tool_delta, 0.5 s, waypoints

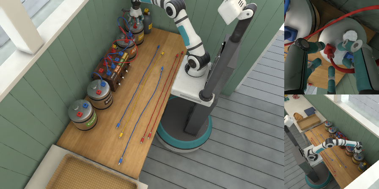R -61 1150 1409, -6 100 7, 76 0 65, 56, tips 0 -37 147, 33 -11 147, 20 29 147, -21 28 147, -32 -10 146. Base. Camera 1395, 0 86 51, 100 0 0

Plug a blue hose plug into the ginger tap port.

R503500466500500500502t500501500i502500500m501502500r499501500l497499501 B500500500
